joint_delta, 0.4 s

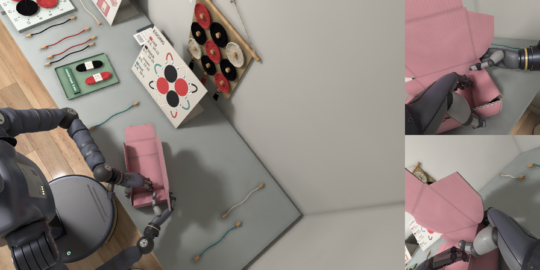R joints -11 29 1 102 102 -32 11, 500 -213 878, 28 94 -17, 95 -29 -5, 44, tips 27 18 125, 21 77 126, 4 77 126, -13 84 122, -27 78 109. L joints 40 11 -79 106 7 -67 84, 417 -159 842, -1 -43 -90, -97 23 -10, 88, tips 15 3 124, 21 -101 125, 4 -99 125, -13 -100 122, -28 -99 105. Torso joints 705. Camera 382 -348 2169, 31 21 -93, 85 -49 17

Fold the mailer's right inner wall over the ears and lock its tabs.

R502491502485508489474499t489500500i500499500m500497500r500500500l500499500 L501444493433547483496500t500501500i500501500m500500500r500500500l500499500 T498
